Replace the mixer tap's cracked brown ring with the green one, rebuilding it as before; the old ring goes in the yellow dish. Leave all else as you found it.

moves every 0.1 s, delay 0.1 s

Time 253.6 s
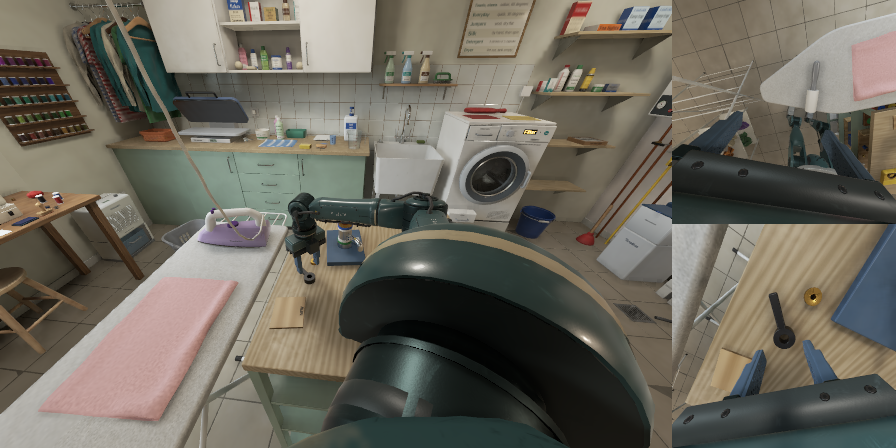C533 R478626378500600499577500564052e547560351 L373534211500600499552501585110e418487151 E442533

R501525501
R500519500
R500513500
R500506500
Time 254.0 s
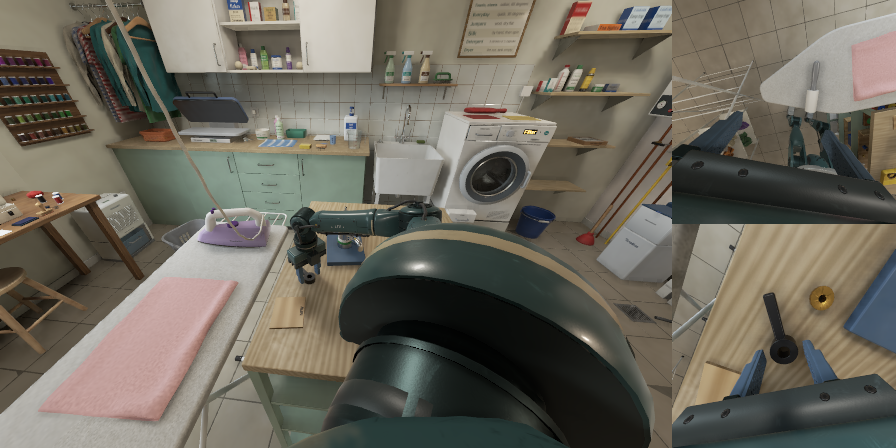C533 R478635378500600499577500564052e545563350 L373534211500600499552501585110e418487151 E442533

hold
hold
R500500500501500500478
hold
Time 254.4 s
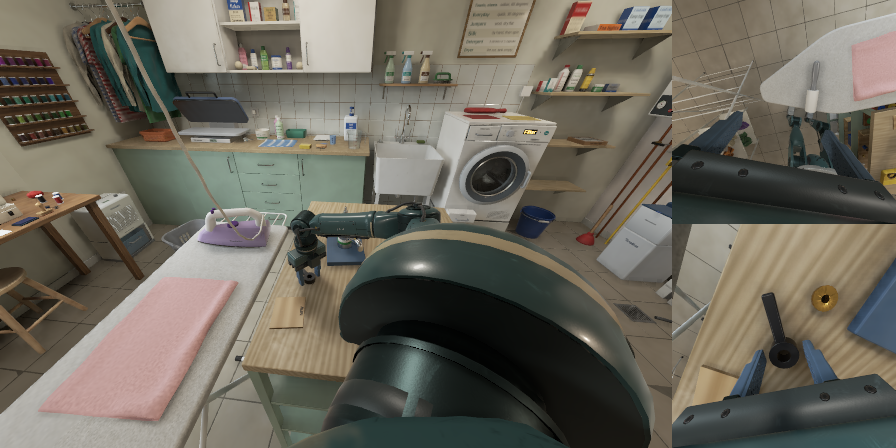C533 R478636378500600500577500564046e545563350 L373534211500600499552501585110e418487151 E442533

hold
hold
hold
hold
R500500500500500500494
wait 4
R500491500
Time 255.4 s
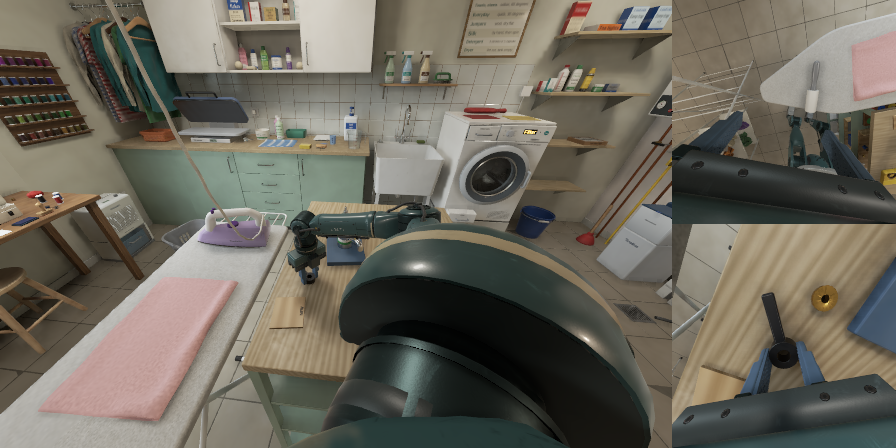C533 R478636378500600500577500564034e545563350 L373534211500600499552501585110e418487151 E442533

R501481502
R506468509500501501500
R512460516499502500500
R516456522499503500500
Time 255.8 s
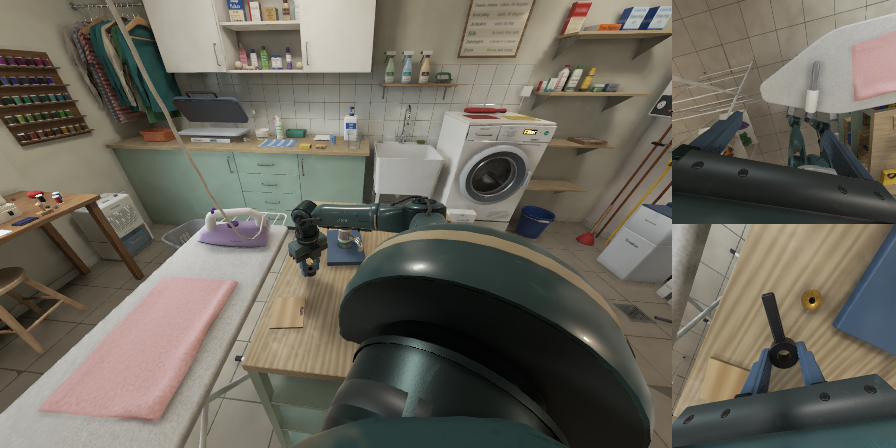C533 R481624382500600500578500563034e548558351 L373534211500600499552501585110e418487151 E442533

R519457526500504500500
R521458528500505500500
R521458529500505500500
R522459529500505500500
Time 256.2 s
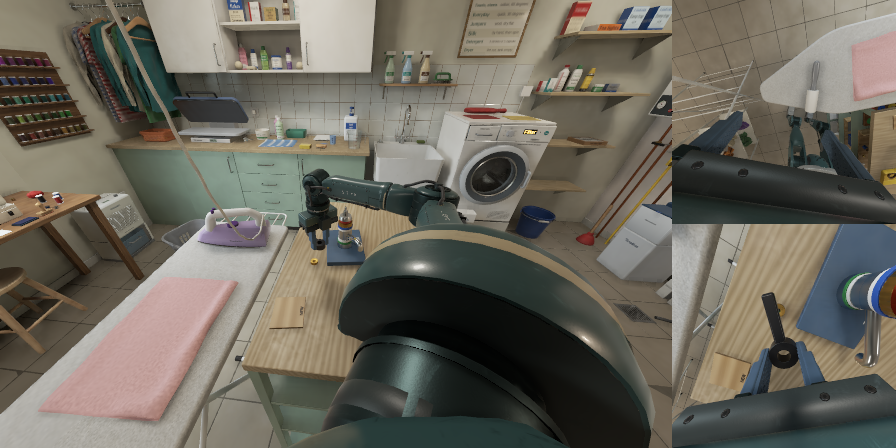C533 R489606394500600500581500558034e551551351 L373534211500600499552501585110e418487151 E442533

R522460530500505500500
R522461530500505499500
R522463531500504499500
R523466532501504500500
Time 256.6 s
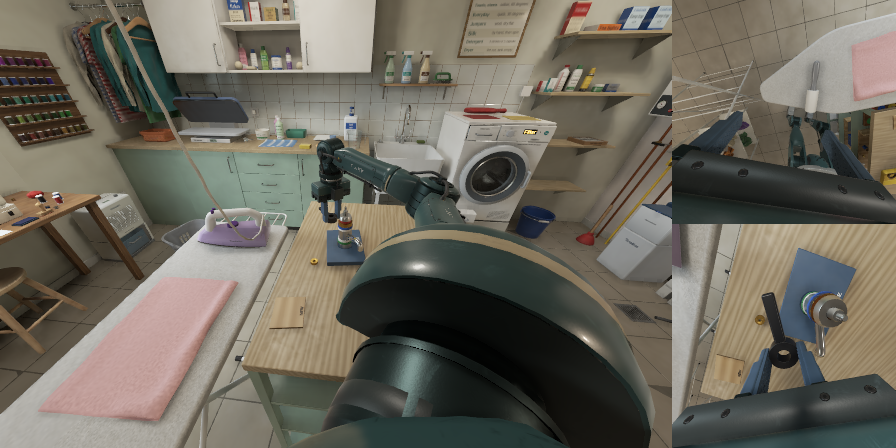C533 R498589407500600499585500552034e548549353 L373534211500600499552501585110e418487151 E442533

R524471532501504500500
R521484527
R515497521500502499500
R509508513
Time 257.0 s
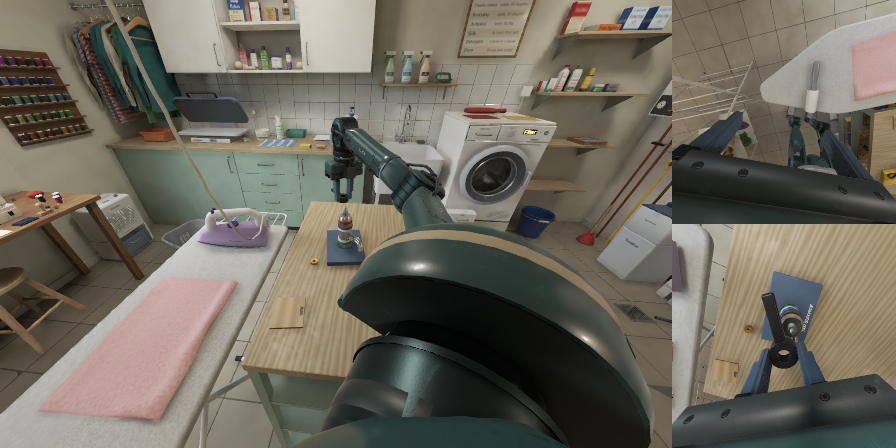C533 R507581418500600499588501548034e541546355 L373534211500600499552501585110e418487151 E442533

R504512507
R502509502
R500503500
hold
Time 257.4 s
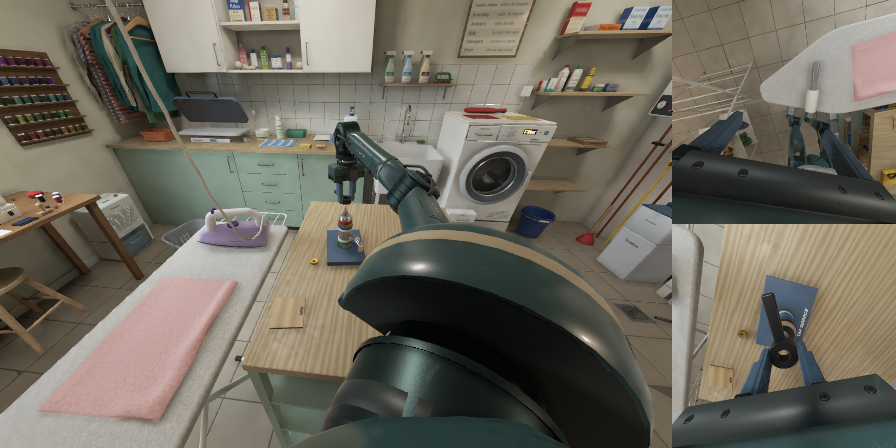C533 R508585420500600500588500548034e540547355 L373534211500600499552501585110e418487151 E442533

hold
R500510500
R500519500
R500519500
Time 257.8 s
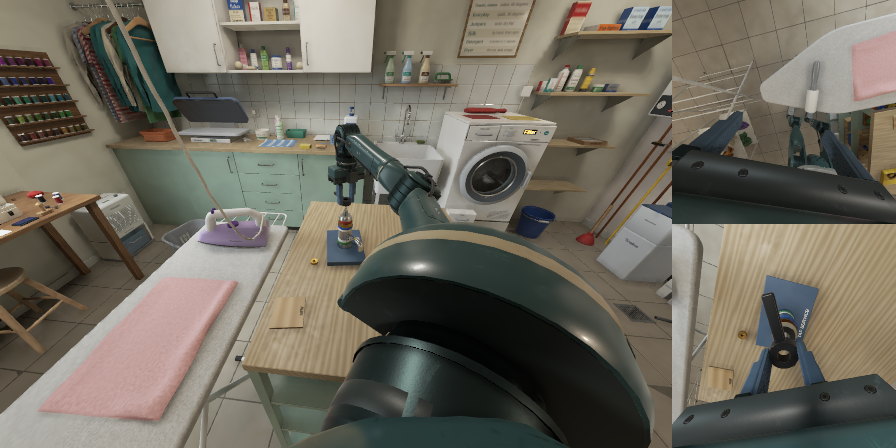C533 R508589420500600500588500548034e541548354 L373534211500600499552501585110e418487151 E442533

R500514501
R500510500
R500507500
hold
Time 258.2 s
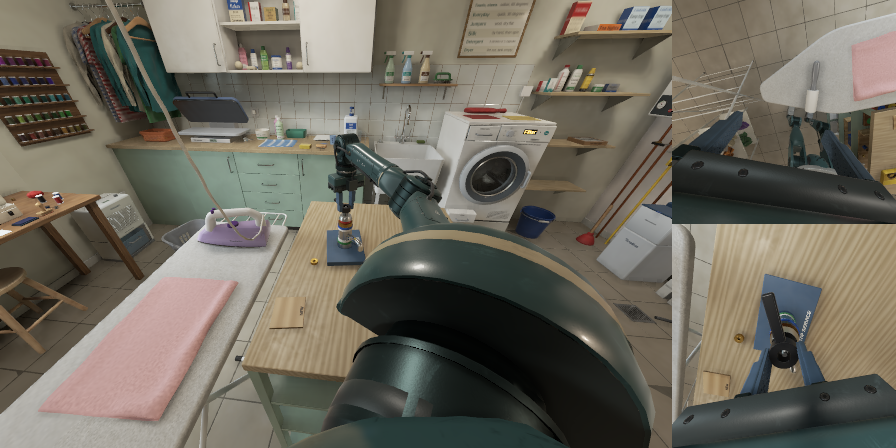C533 R508593420500600500588500548034e542549354 L373534211500600499552501585110e418487151 E442533

R500501500
hold
hold
R500505500
R500509500
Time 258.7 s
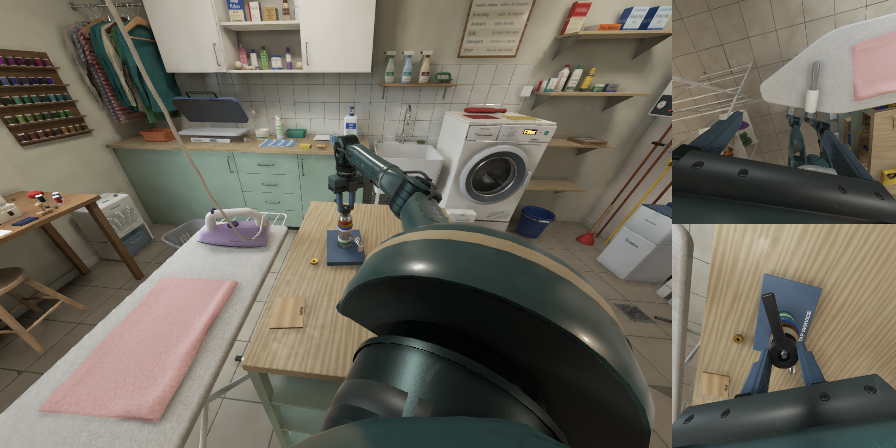C533 R508594420500600500588500548034e542550354 L373534211500600499552501585110e418487151 E442533

R500510500
R500507500
R500504500
hold
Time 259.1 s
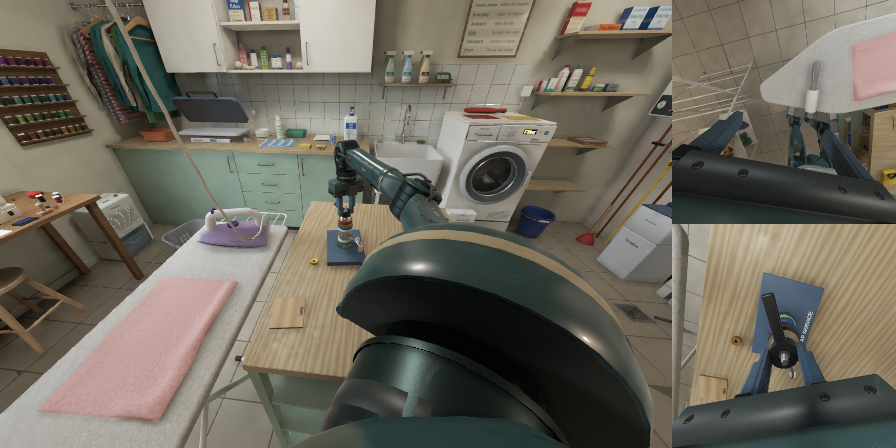C533 R508597420500600500588500548034e542551354 L373534211500600499552501585110e418487151 E442533

hold
hold
R500501500500500500517
hold
hold
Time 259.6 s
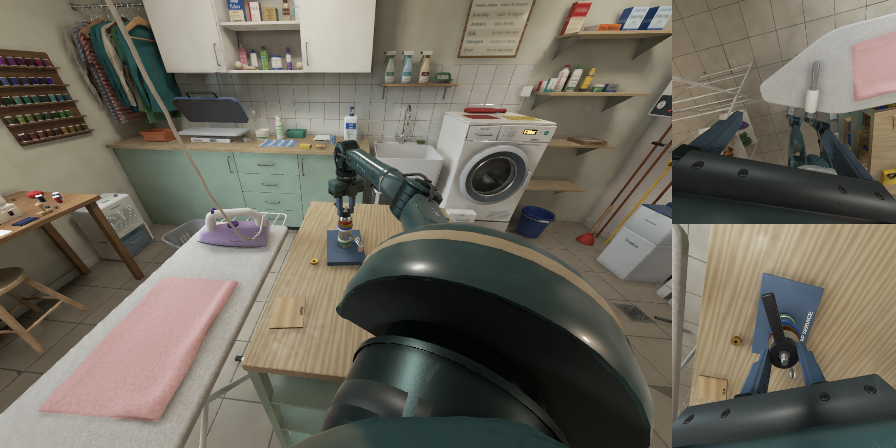C533 R508598420500600500588500548044e542551354 L373534211500600499552501585110e418487151 E442533

hold
hold
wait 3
R500492500500499500500
R499479500500496500500
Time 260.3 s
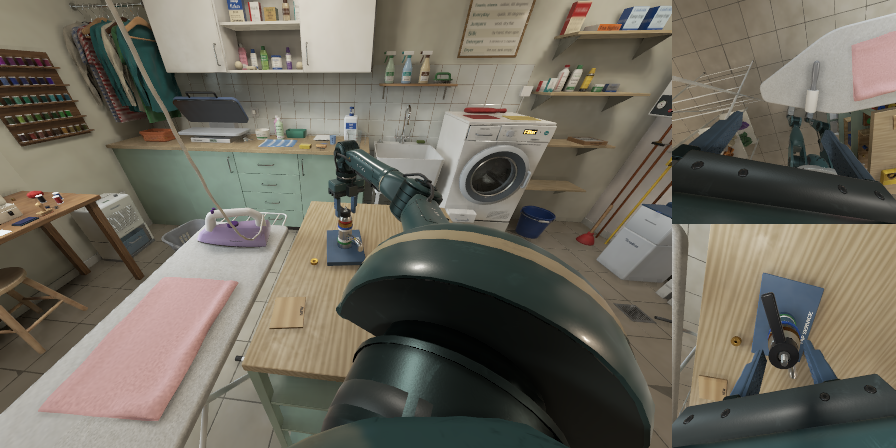C533 R508598420500600500588500548051e542550354 L373534211500600499552501585110e418487151 E442533

R497469498500490500489
R493467494500483500500
R488477490500479500500
R483493487500478500500
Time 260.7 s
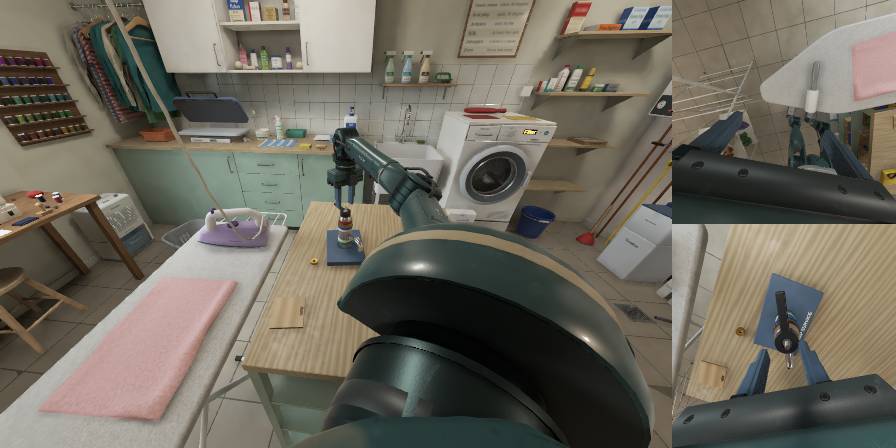C533 R506585419500600500578500563040e541547354 L373534211500600499552501585110e418487151 E442533

R478512484500473500500
R473528481500463500500
R472538479499456500500
R473542480499453500500
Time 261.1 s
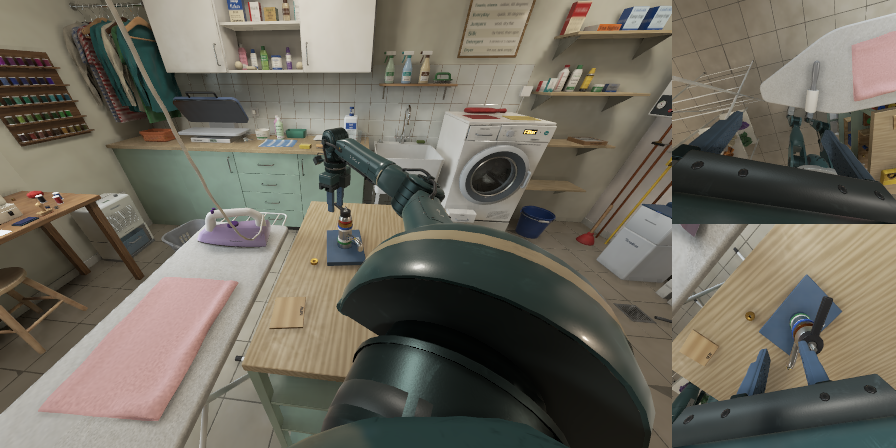C533 R498590412500600501548499588040e543549354 L373534211500600499552501585110e418487151 E442533

R475544481500454500500
R476545482500456501500
R479542483500461501500
R482537486500469500500
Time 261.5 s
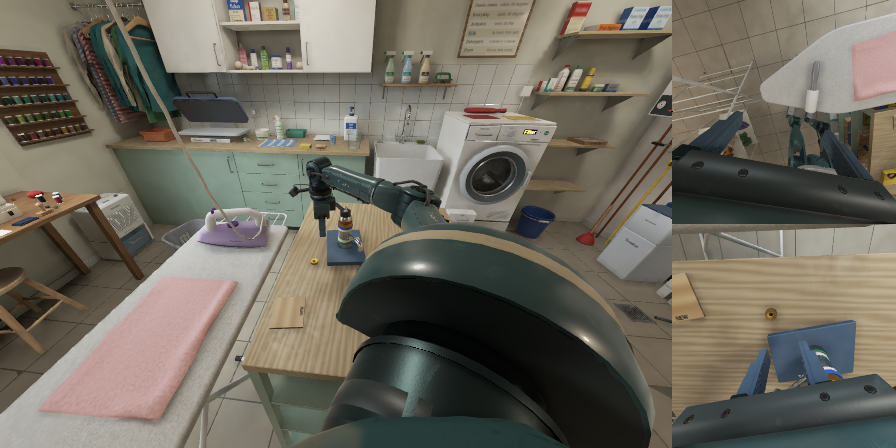C533 R486611403500600500476500597040e542556353 L373534211500600499552501585110e418487151 E442533

R486528490500480500500
R490520493500489500500
R495512496500495500500
R498505498
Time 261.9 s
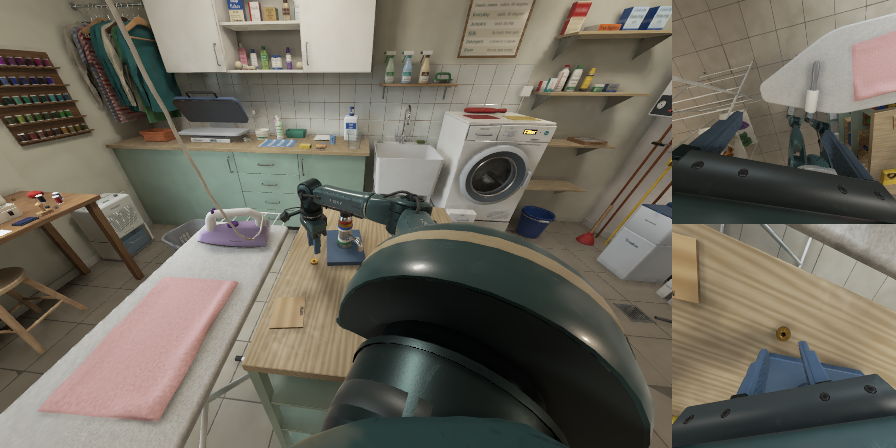C533 R480622399500600500451500587040e539560352 L373534211500600499552501585110e418487151 E442533

hold
hold
R500512500
R500523500
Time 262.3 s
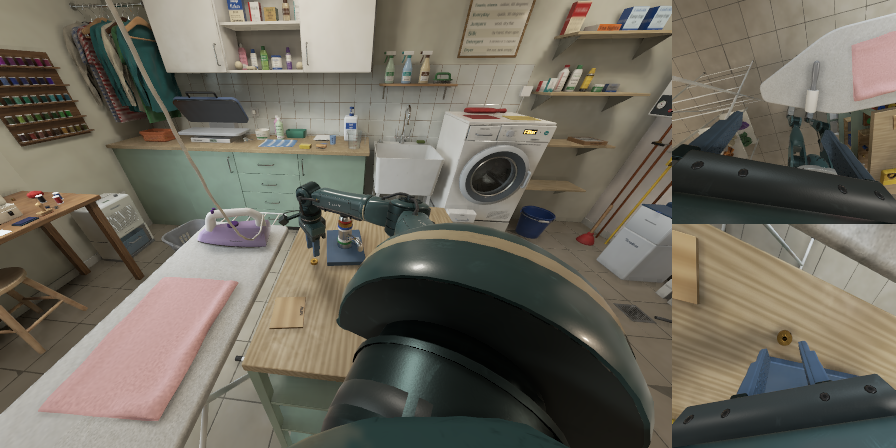C533 R480623398500600500450500587040e539561352 L373534211500600499552501585110e418487151 E442533

R501528500
R500525501
R500519500
R500512500
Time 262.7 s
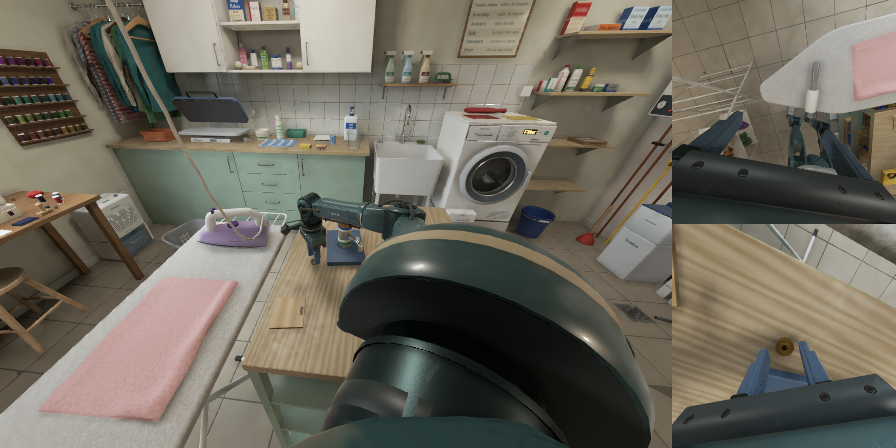C533 R480634398500600500450500587040e537565351 L373534211500600499552501585110e418487151 E442533

R500506500
hold
hold
R500499500500500500475
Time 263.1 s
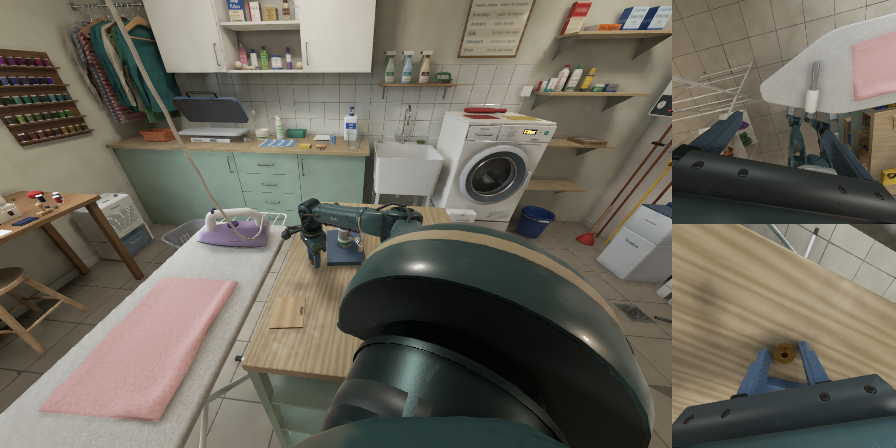C533 R480636398500600500450500587040e536565351 L373534211500600499552501585110e418487151 E442533

hold
hold
R500500500
hold
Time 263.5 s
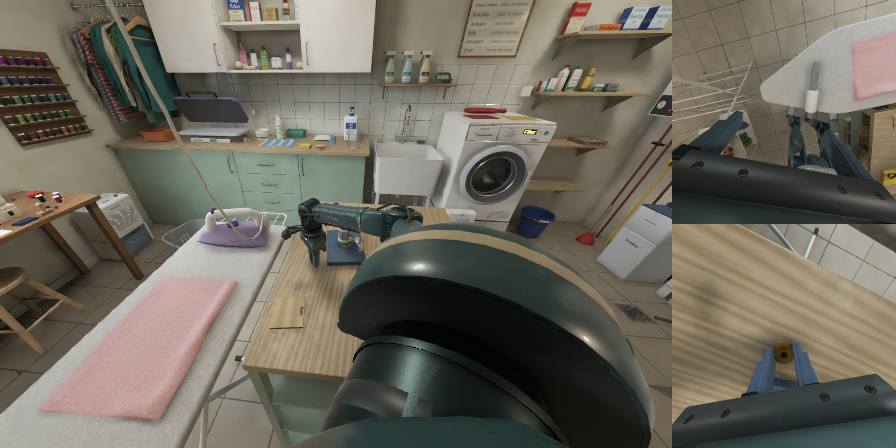C533 R480636398500600500450500587024e536565351 L373534211500600499552501585110e418487151 E442533

hold
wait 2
R500492500
R500481500500498500500
R501466501500490500500
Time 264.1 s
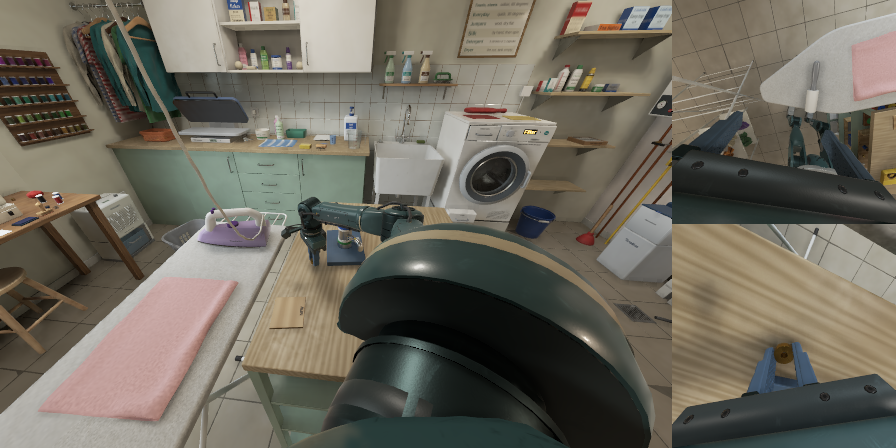C533 R480633398500600500449500586024e537564351 L373534211500600499552501585110e418487151 E442533

R502455502500482500500
R504449504500475500500
R507448505499470500500
R512450508499467500500
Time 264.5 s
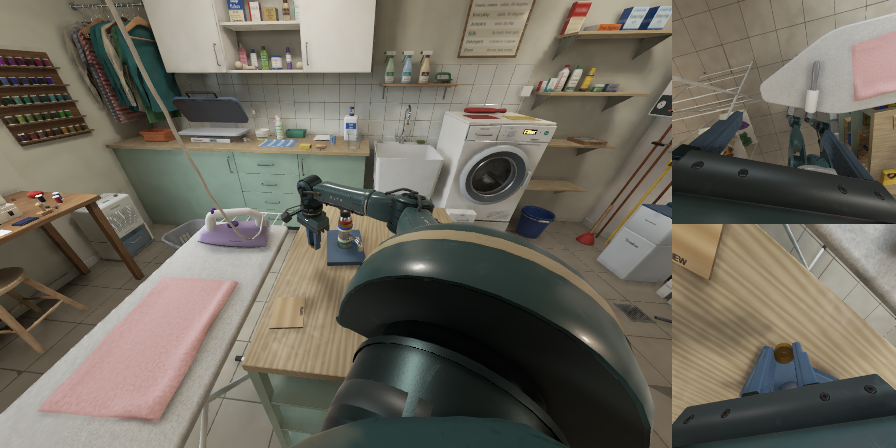C533 R482612400500600500423500564024e541556353 L373534211500600499552501585110e418487151 E442533

R516452512500466500500
R522456517500465500500
R526460520500465500500
R531468524500468500500
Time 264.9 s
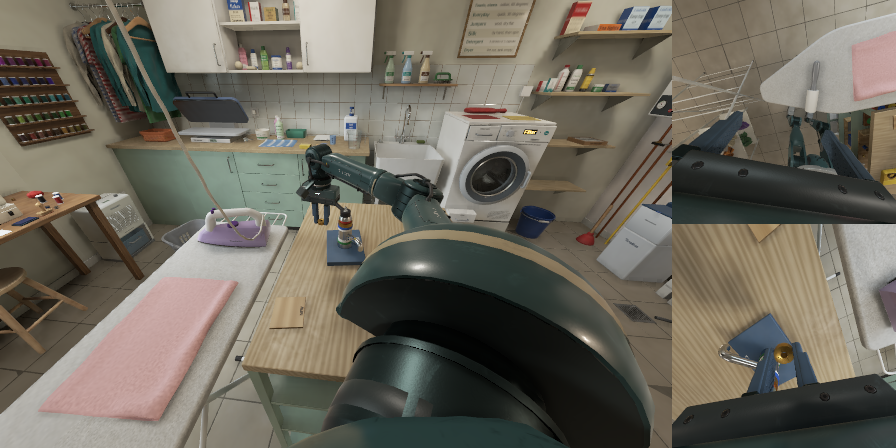C533 R489595406500600500403500525024e543551354 L373534211500600499552501585110e418487151 E442533

R534476526500471499500
R533485524500476499500
R528491521500481500500
R521496516501488500500
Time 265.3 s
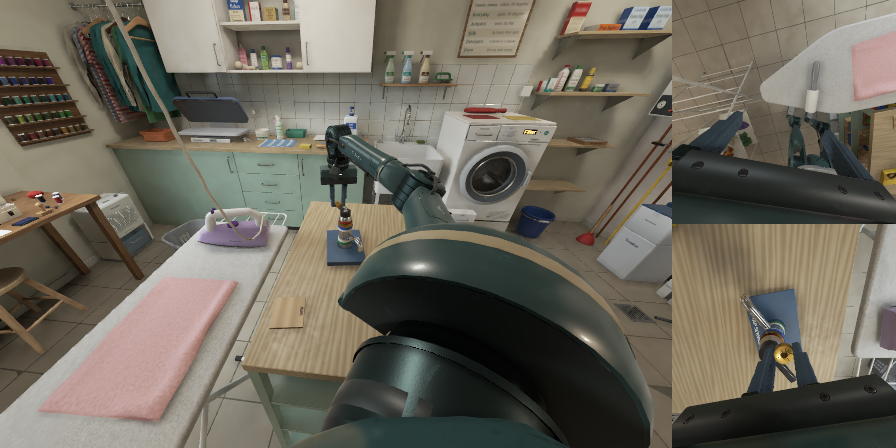C533 R504585417500600499401499483024e542546354 L373534211500600499552501585110e418487151 E442533

R514498511501494500500
R507499506
R502500502
R500500500500500499500
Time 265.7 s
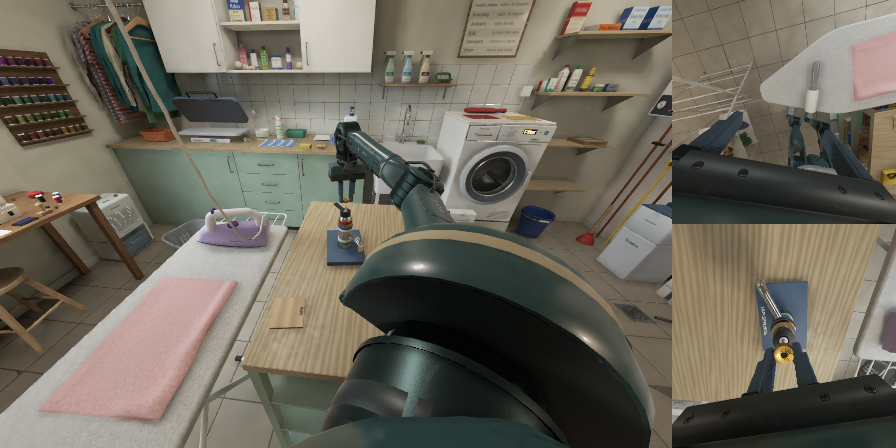C533 R508585420499600500403499478024e542545354 L373534211500600499552501585110e418487151 E442533

R500500500
hold
R500501500
R500505500
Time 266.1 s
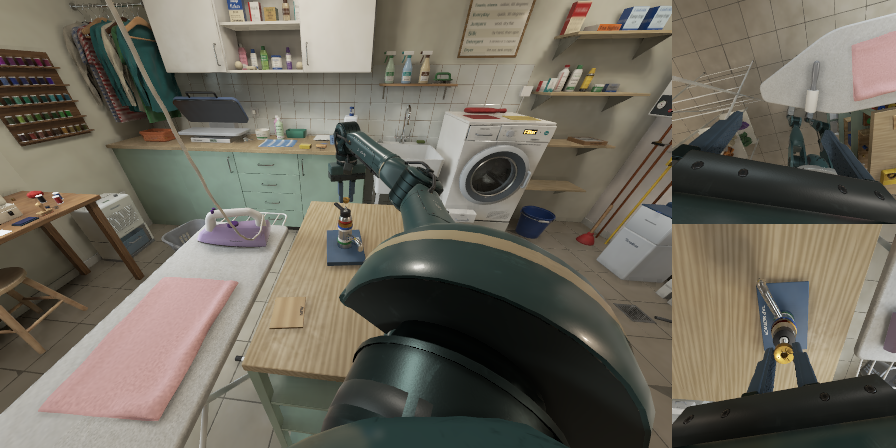C533 R508585420500600500403500478024e541545355 L373534211500600499552501585110e418487151 E442533

R500510500
R500511500
R500508500
R500506500
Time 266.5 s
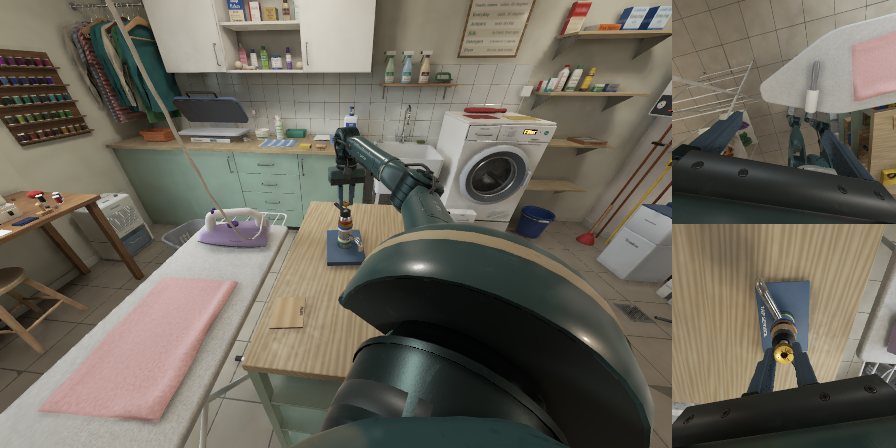C533 R508589420500600500403500478024e542546354 L373534211500600499552501585110e418487151 E442533

R500504500
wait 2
R500500500
hold
R500501500
R500503500
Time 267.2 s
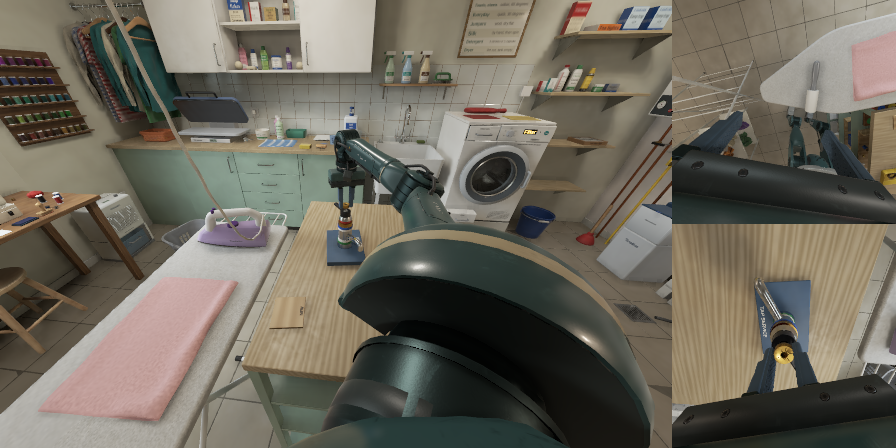C533 R508590420500600500403500478024e542547354 L373534211500600499552501585110e418487151 E442533

R500504500
R500504500
R500504500
hold
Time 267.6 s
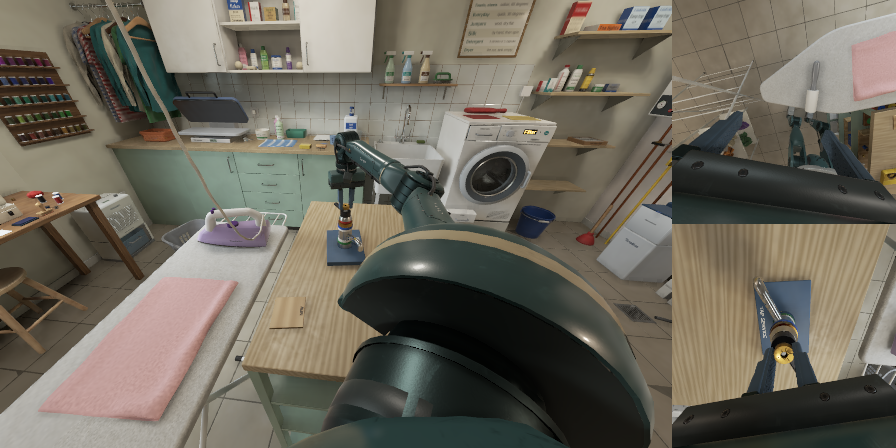C533 R508592420500600500403500478024e542547354 L373534211500600499552501585110e418487151 E442533

hold
R499501500500522500500
R499501500500544500500
R499501500500553500500
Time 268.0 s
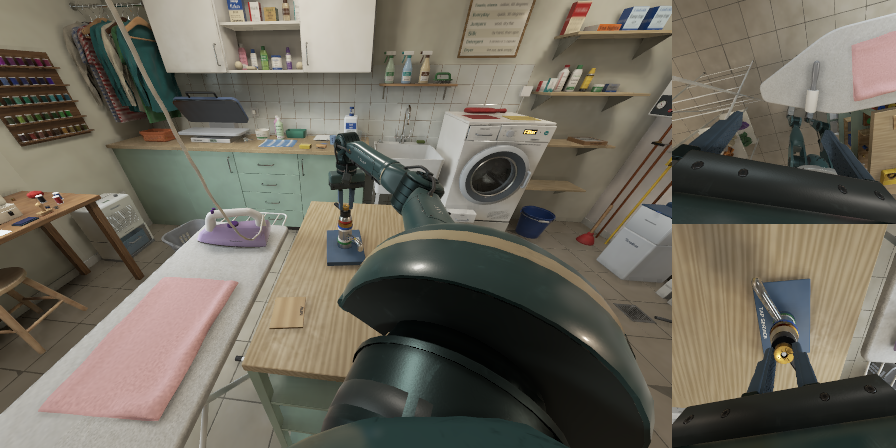C533 R508592420500600500400500499024e542547354 L373534211500600499552501585110e418487151 E442533

R500501500500554500500
R500501500500554500500
R500501500500554500500
R500501500500554500500
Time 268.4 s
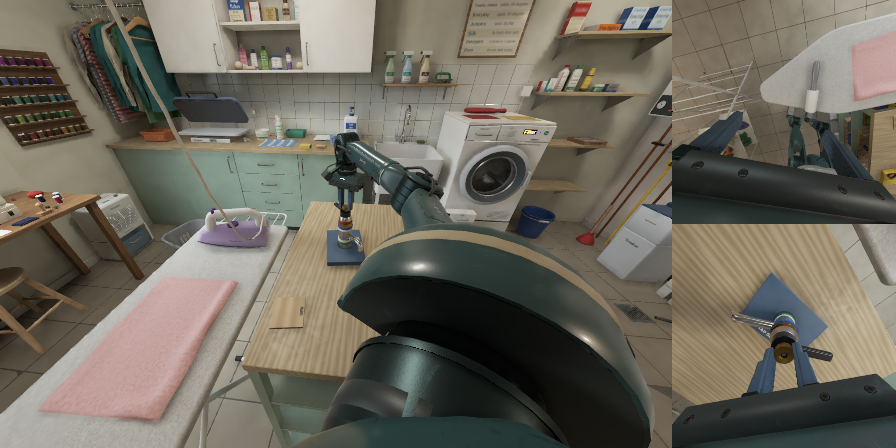C533 R508592420500600500429500570024e542548354 L373534211500600499552501585110e418487151 E442533

R500501500500555500500
R500501500500555500500
R500501500500554500500
R500501499500554500500
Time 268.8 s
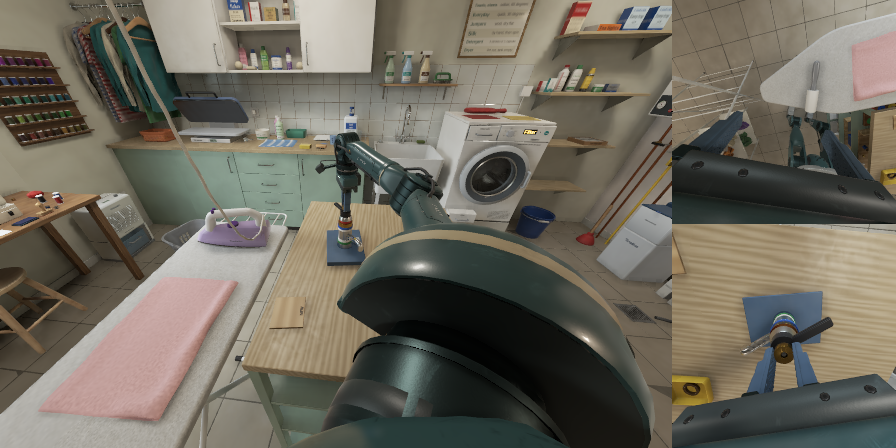C533 R508592420500600500500500600024e542548354 L373534211500600499552501585110e418487151 E442533

R500501499500555500500
R500501499500555500500
R500501499500554500500
R500501499500554500500
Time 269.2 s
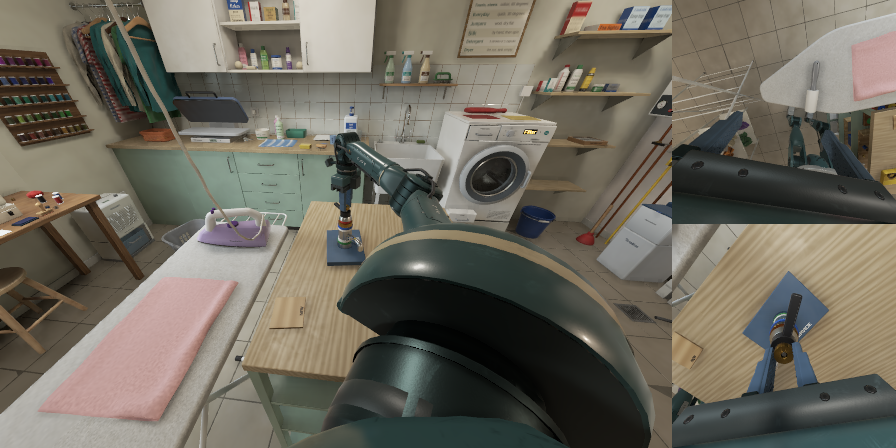C533 R508592420500600500572500570024e542549354 L373534211500600499552501585110e418487151 E442533

R500501499500554500500
R500501499500554500500
R499501499500555500500
R499501499500555500500
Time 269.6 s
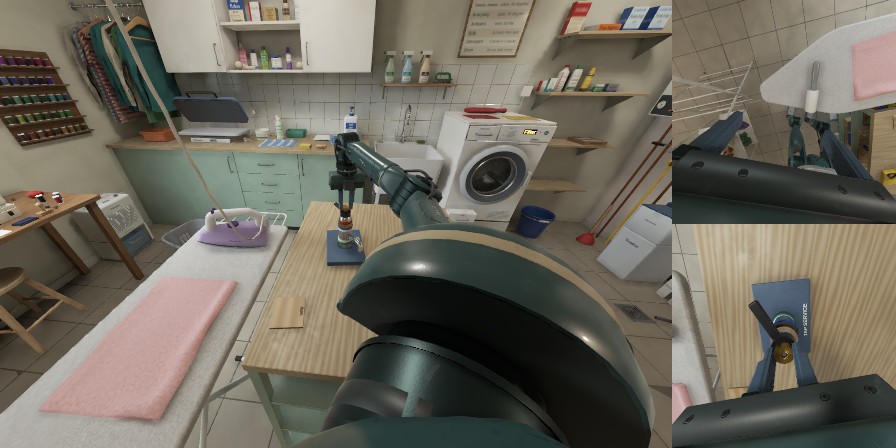C533 R508592420500600500600500498024e541549354 L373534211500600499552501585110e418487151 E442533

R499501499500554500500
R499501499499554500500
R499501499499554500500
R499501499500554500500
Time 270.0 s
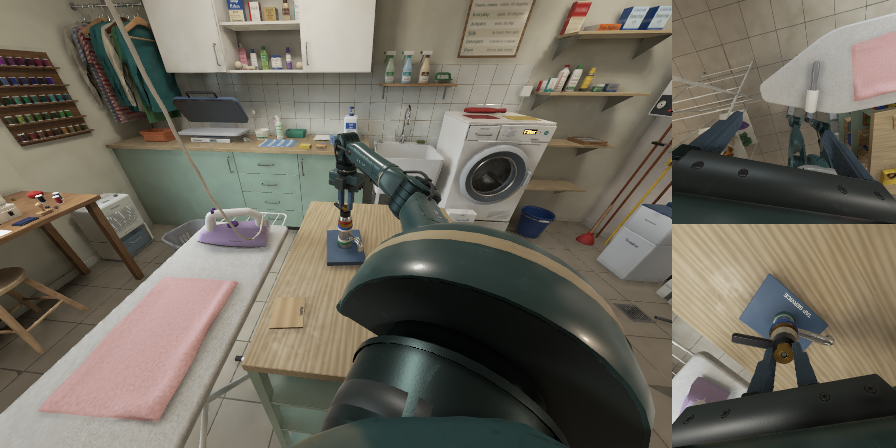C533 R508592421500600500568500427024e541550354 L373534211500600499552501585110e418487151 E442533

R499501499500555500500
R499501499500555500500e497506500
R499501499500554500500
R499501499500554500500
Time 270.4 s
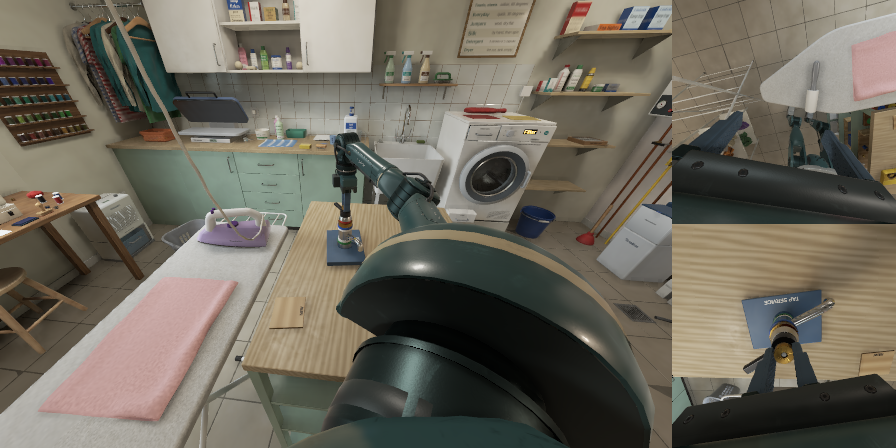C533 R508592420500600500505500400024e541551354 L373534211500600499552501585110e418487151 E442533

R499501499500552500500
R499501499500539500500
R499501499500525500511
R499501499500512500500
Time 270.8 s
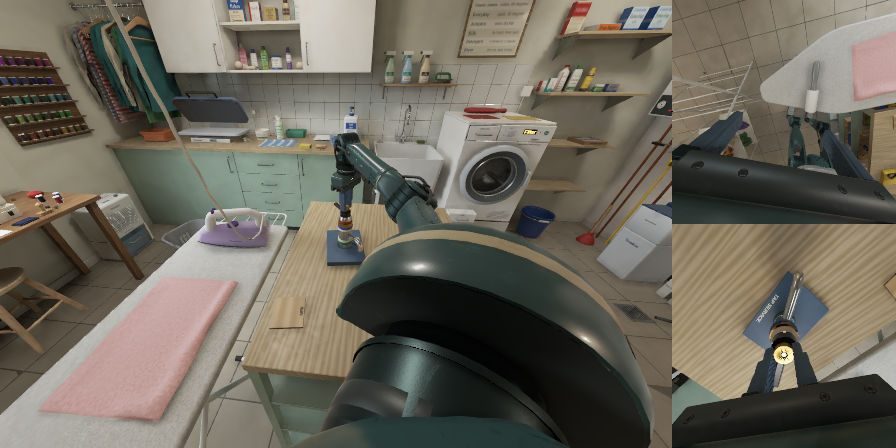C533 R508592420500600500436500423025e540552354 L373534211500600499552501585110e418487151 E442533

hold
hold
R500500501500496500500
R500500501500478500500
